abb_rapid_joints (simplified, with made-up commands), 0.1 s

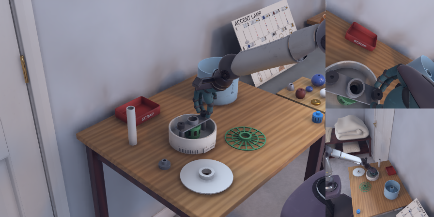R joints -21 13 -20 109 -15 25 30, 545 12 97, -1 1 -100, 96 -26 -1, 29, tips 15 25 124, 24 69 126, 6 68 125, -10 40 66, -22 39 60. Torso joints 487. Base. Camera -273 967 867, 63 -59 -52, -69 -72 -2
MoveAbsJ [-21.1,12.7,-19.6,108.8,-15.1,25.1,30.5], v10, fine, tool0;
g_MoveTo 28.8;
Set_thumb [14.9,24.7,124.4];
Set_index [23.7,68.7,125.5];
Set_middle [6.0,68.3,125.2];
Set_ring [-10.0,40.1,65.9];
Set_little [-21.5,39.0,59.7];
Set_torso [487.3];
Set_base [0.0,0.0,0.0];

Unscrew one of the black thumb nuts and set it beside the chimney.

MoveAbsJ [-37.1,17.5,-31.7,104.5,-29.0,38.4,68.1], v800, fine, tool0;
g_MoveTo 28.7;
Set_thumb [14.7,24.8,124.4];
Set_index [23.7,69.0,125.6];
Set_middle [6.0,67.9,125.3];
Set_ring [-10.0,40.0,65.7];
Set_little [-21.2,39.1,59.1];
Set_base [0.0,0.1,0.0];
